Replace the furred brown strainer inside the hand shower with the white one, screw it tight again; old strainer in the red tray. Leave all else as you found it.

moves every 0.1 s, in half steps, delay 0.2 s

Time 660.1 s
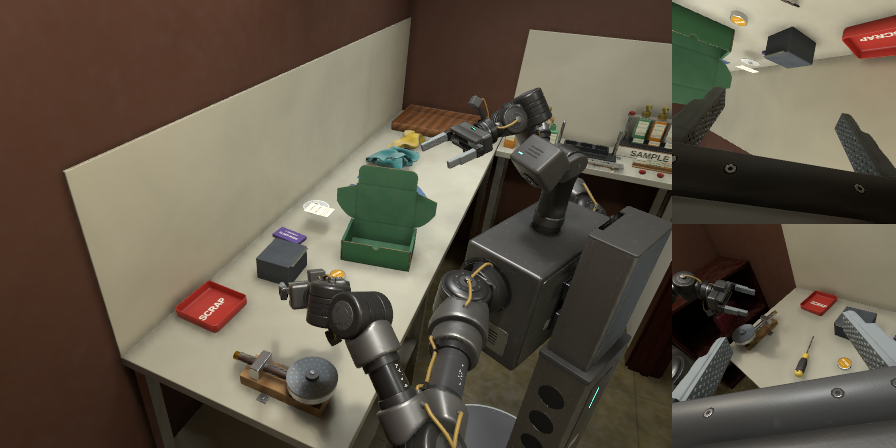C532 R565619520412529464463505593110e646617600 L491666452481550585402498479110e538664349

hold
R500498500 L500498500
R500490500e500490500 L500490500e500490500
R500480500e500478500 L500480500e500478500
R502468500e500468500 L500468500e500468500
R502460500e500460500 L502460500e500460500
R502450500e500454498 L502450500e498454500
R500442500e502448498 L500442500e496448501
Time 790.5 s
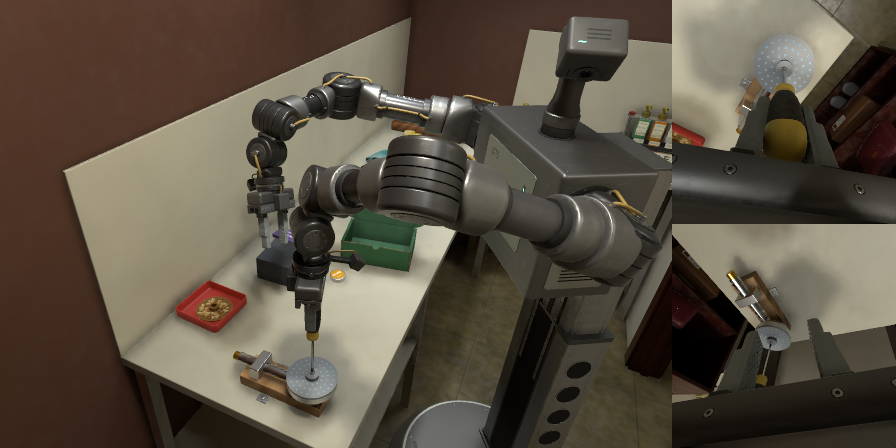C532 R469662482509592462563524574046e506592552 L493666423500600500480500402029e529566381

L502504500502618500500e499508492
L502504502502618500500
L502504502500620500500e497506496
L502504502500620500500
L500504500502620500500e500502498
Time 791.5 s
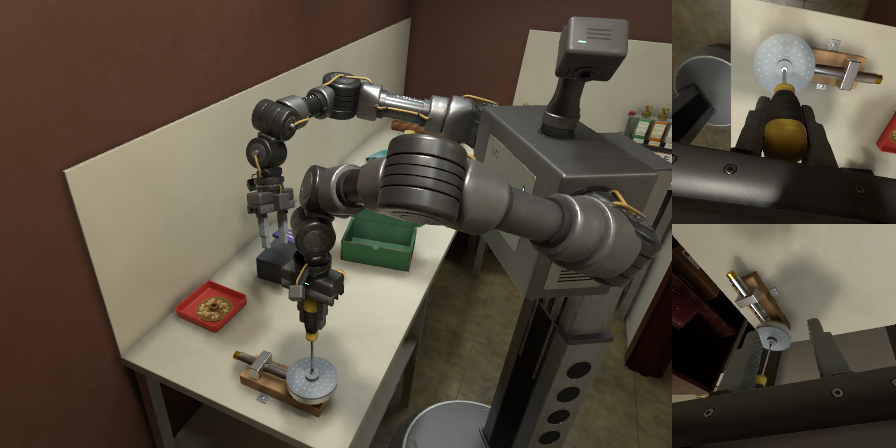C532 R469662482509592462563524574046e506592552 L494667422500600500418500558029e529566381

hold
hold
hold
L500498500
L500494500502494500500
L500494500502456500500
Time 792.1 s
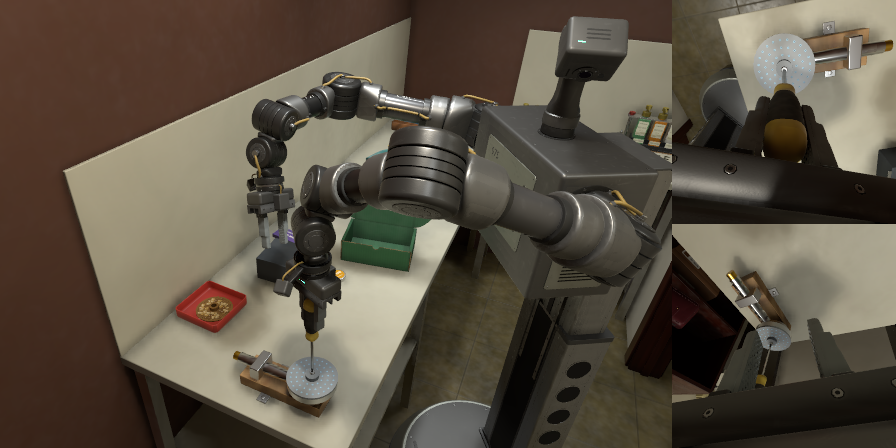C532 R469662482509592462563524574046e506592552 L494667423500600499434500575029e530564383

L500496502500414500500
L500498502500390500500
L500500500500384500500
L500500500500382500500
L500500500500382500500
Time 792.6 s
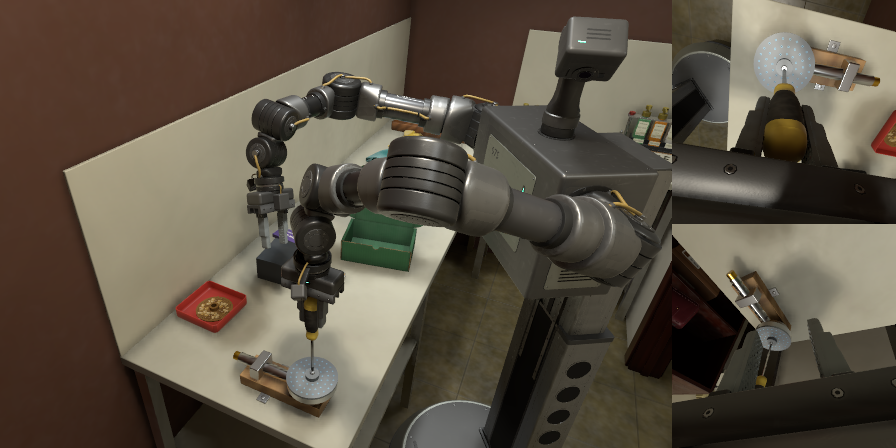C532 R469662482509592462563524574046e506592552 L494666423500600500407500537029e529567380

L498498500500384500500e495516495
L500500500500384500500
L500500500500384500500
L500500500500384500500
L500500500500384500500
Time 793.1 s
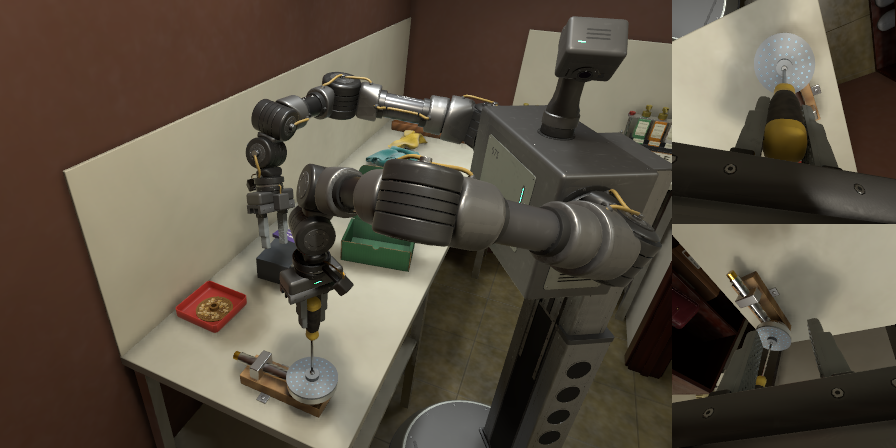C532 R469662482509592462563524574046e506592552 L493666423500600500419500442029e528572377

L500500500500384500500e498506500
L500500500500384500500e500498502
L500498500500384500500
L502498500500382500500e500498502
L500500498500384500500
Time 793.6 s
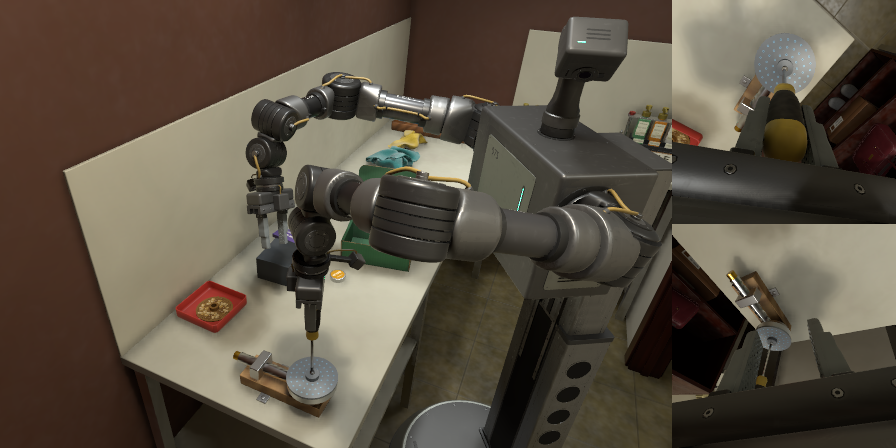C532 R469662482509592462563524574046e506592552 L493666423500600500504500400029e527575376

L500498498500382500500e500498502
L502500498500382498500e500498502
L502498500500384500500
L502500500500384500500e500498500
L502500500500382500500e500498500
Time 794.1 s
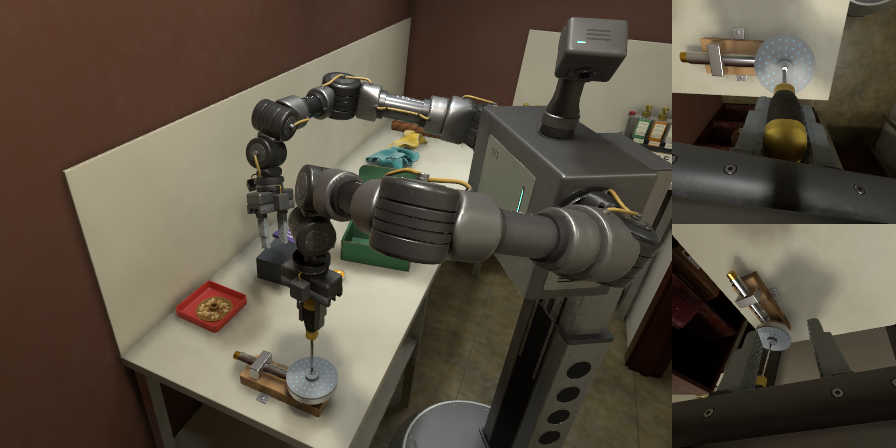C532 R469662482509592462563524574046e506592552 L493666422500600500586500450029e527576375

L500498498500382500500
L502500500500382500500e500500500
L502500500500390500500e500496502
L502504500500428500500
L500508502500476500500
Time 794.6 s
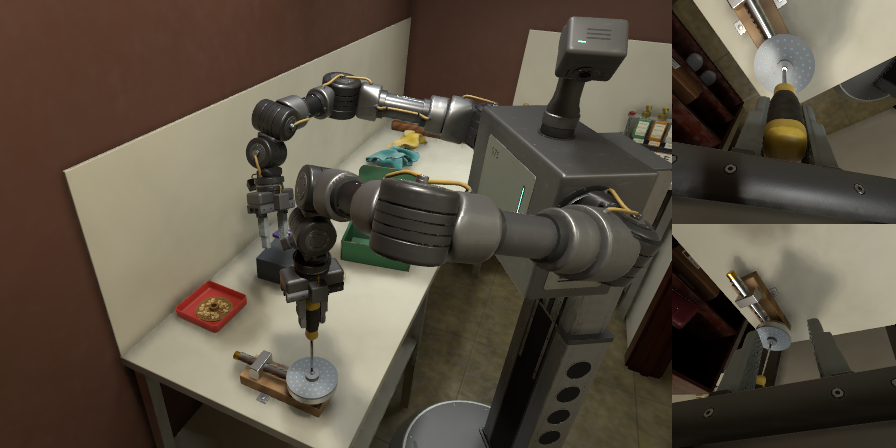C532 R469662482509592462563524574046e506592552 L493666422500600500589500545029e527577375

L500506500500538500500
L500504500500586500500
L500504500502612500500
L498504500500620500500
L498504502500620500500
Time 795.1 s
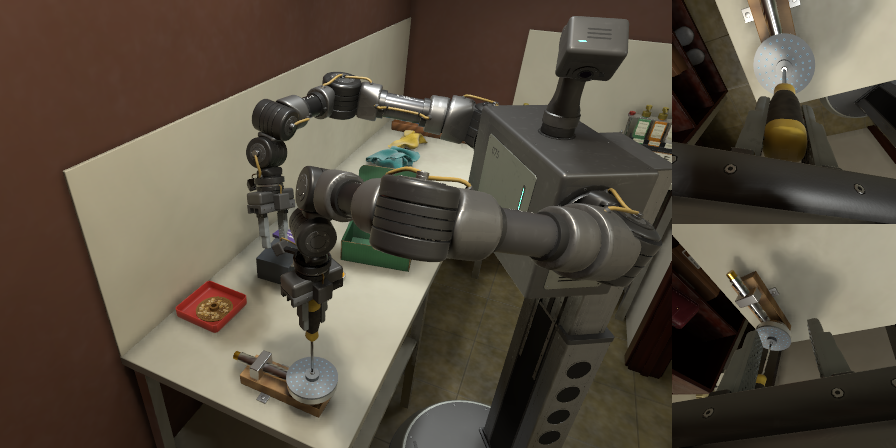C532 R469662482509592462563524574046e506592552 L493667422500600500586500550029e527575376

L498504502500618500500
L500504502500620500500e505480513
L500504502500620500500
L500504502502620500500
L500504500502618500500e505478513
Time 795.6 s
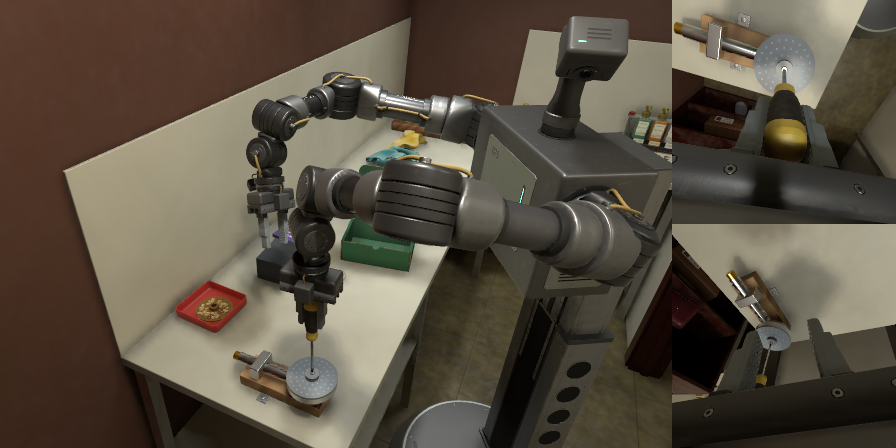C532 R469662482509592462563524574046e506592552 L493667422500600500589500455029e528571378

L500504502502618500500
L500504502500620500500e501494506
L500504502500620500500
L500504502500618500500e499506496
L500504500502618500500
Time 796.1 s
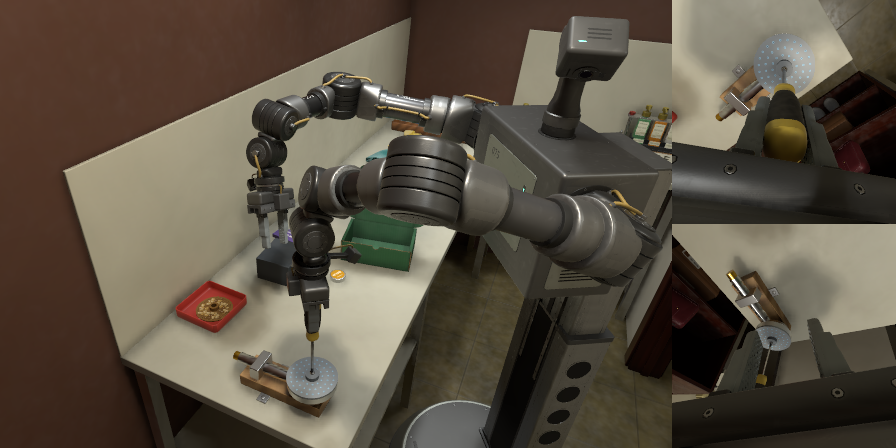C532 R469662482509592462563524574046e506592552 L493667423500600500510500400029e529567381

L502504500502618500500e500502498
L502504500502618500500e500502498
L502504502500620500500
L500504502500620500500e498504498
L500504502500618500500
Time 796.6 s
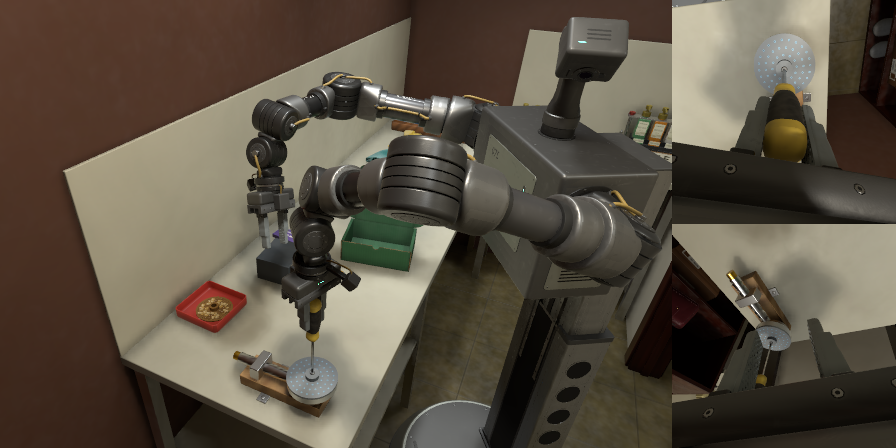C532 R469662482509592462563524574046e506592552 L493667423500600500422500437029e529566381

L502504500502618500500e499502496
L502504500502620500500e499506494
L502504500502620500500
L500502500502610500500
L500498500500576500500
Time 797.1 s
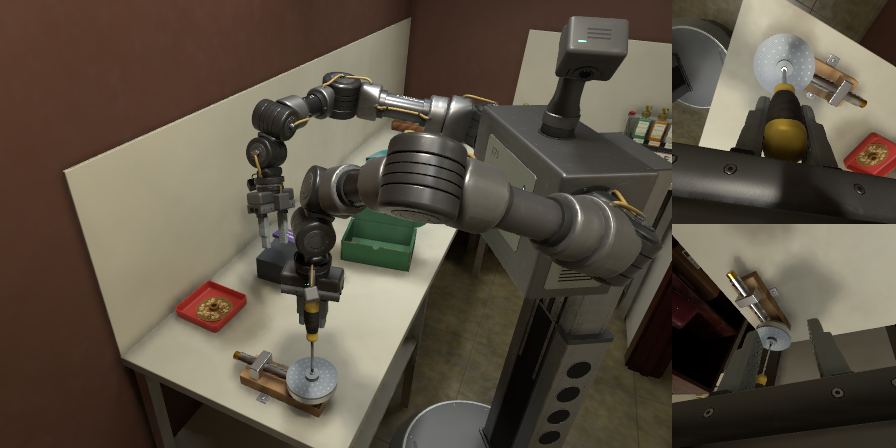C532 R469662482509592462563524574046e506592552 L494667423500600500405500531029e529566381

L500494502500528500500
L500494502500464500500
L500494500502414500500
L500498500500388500500
L500500500500382500500
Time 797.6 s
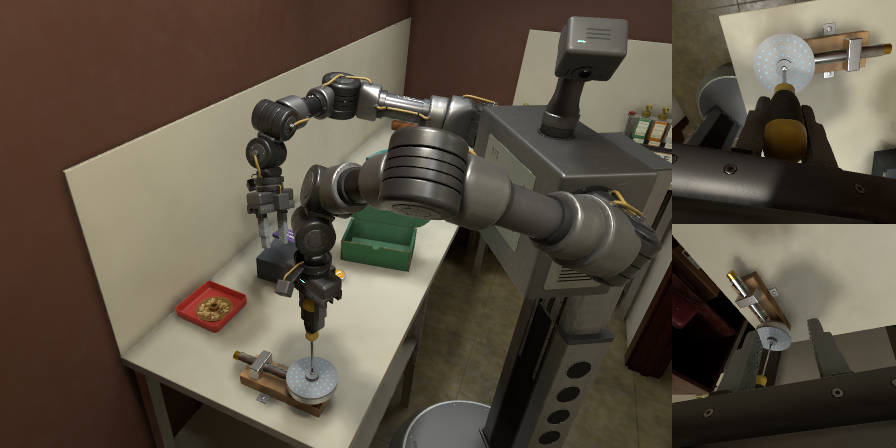C532 R469662482509592462563524574046e506592552 L494666423500600500427500568029e530565382

L498500500500384500500
L498500500500382500500
L500500500500384500500
L502500500500384500500
L500498500500384500500e497512496
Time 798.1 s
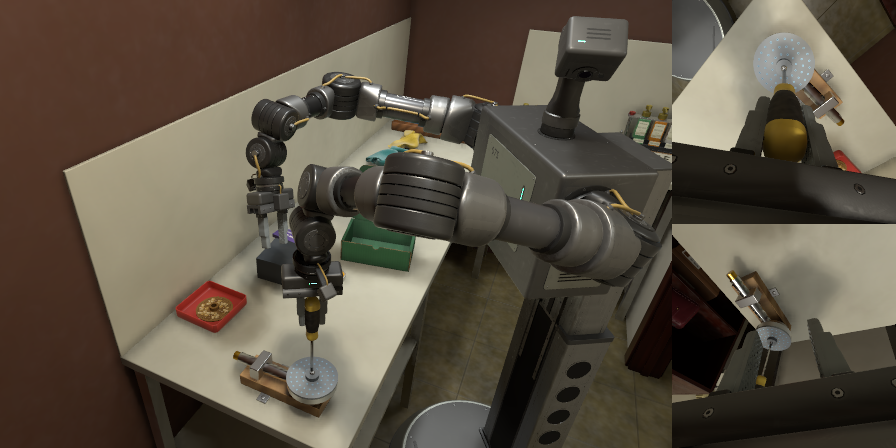C532 R469662482509592462563524574046e506592552 L493666423500600500402500478029e528571378

L498500500500382500500
L498498500500384500500e498510498
L500500500500382500500
L502500500500384500500e497510496
L502500498500382500500e498506498
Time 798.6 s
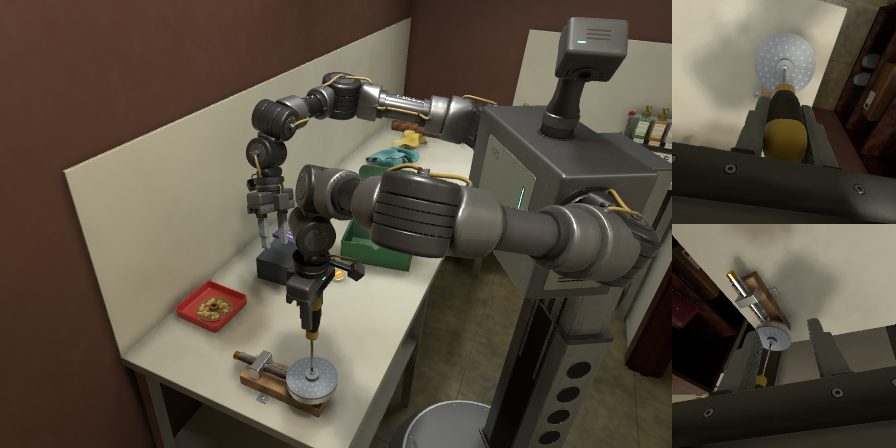C532 R469662482509592462563524574046e506592552 L493666423500600500465500406029e527575376

L500498498500384500500e501492504
L500500500500384500500
L500498500500384500500e500498502
L502500500500382500500e500498502
L502498498500382500500
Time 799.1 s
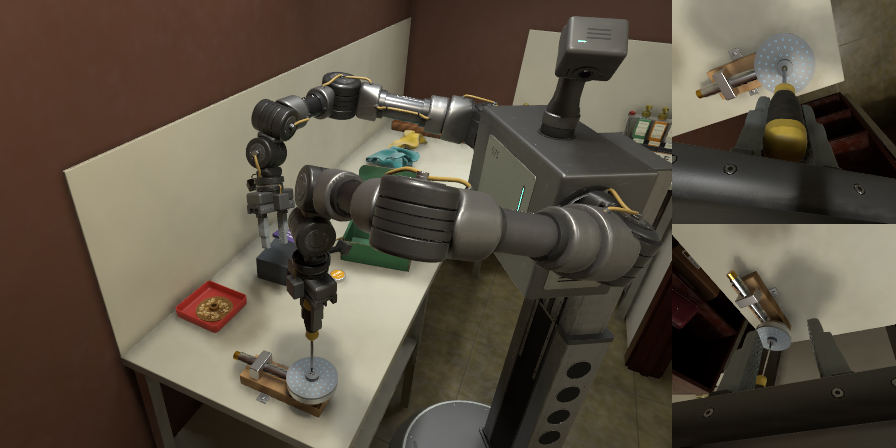C532 R469662482509592462563524574046e506592552 L493666422500600500560500420029e527576376

L502500500500384500500e500500500
L502500500500384500500e500500500
L502498500500382500500e500500500
L502498500500382500500e502498498
L500500500500390500500
